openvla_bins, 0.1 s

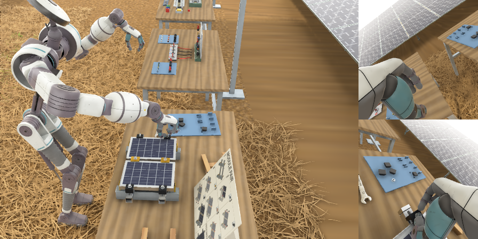R -63 91 1843, -2 83 56, 86 -27 44, 6, tips 24 39 133, 27 77 135, 8 54 93. L -319 -509 2404, -2 82 57, -100 -3 2, 40, tips 21 -28 153, 33 -89 155, 9 -88 155. Base. Camera 1232, 2 -83 -56

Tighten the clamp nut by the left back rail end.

128 128 128 128 114 118 13 128 128 128 128 128 128 128 128 128 128 128 128 128 128 128 85 128 128 128 128 128 128 128 128 128 128 128 128
